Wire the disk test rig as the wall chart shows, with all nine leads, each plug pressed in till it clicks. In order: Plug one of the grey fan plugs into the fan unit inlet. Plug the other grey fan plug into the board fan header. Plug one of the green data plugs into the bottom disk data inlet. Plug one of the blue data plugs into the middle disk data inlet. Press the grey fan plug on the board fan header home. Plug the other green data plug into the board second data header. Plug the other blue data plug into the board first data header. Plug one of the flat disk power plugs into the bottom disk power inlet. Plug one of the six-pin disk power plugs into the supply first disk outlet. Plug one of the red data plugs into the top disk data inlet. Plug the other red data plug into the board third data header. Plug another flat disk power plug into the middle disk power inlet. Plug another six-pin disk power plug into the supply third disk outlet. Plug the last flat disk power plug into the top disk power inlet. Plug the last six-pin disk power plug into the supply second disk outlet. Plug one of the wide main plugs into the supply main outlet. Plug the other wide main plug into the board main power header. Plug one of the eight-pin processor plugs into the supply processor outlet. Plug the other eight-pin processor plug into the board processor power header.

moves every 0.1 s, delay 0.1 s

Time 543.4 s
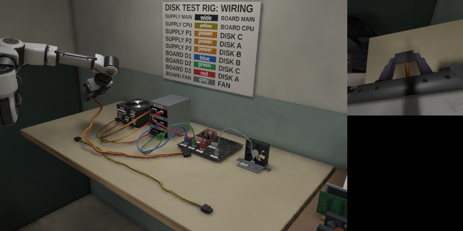C520 R406600592448571547567500574053e352540535

R507495496500524500500
R509497494500529500500e473489485
R512498493500532500500e469495484
R512499492500533500500e462509484
R513501492500533500500e461516484
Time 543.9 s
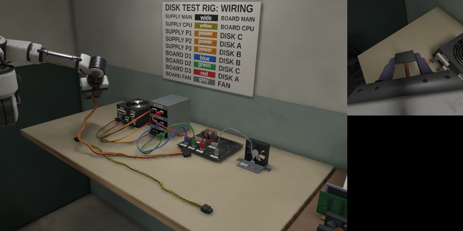C520 R411599589477571567595500533053e338538529

R513502492500534499500
R514503492500534500500
R513505492500534500500
R513508493500534500500
R513511494500534499500
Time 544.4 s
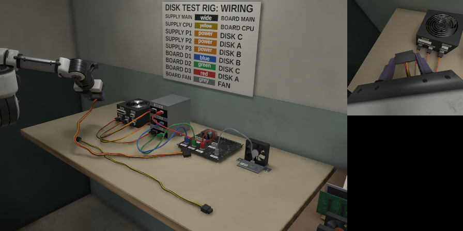C520 R417601585518571568597500475053e321543519

R514516495500533499500
R516527502500530500500
R519538510500525500500
R522540519499516500500
R522534523499508500500
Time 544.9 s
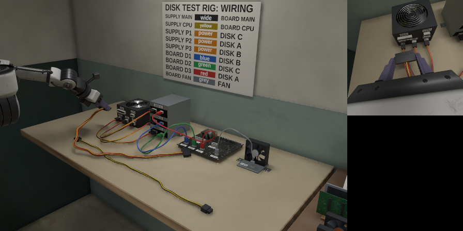C520 R426615588547571553575499434053e319552519

R519522521
R514513516
R508505509
hold
hold
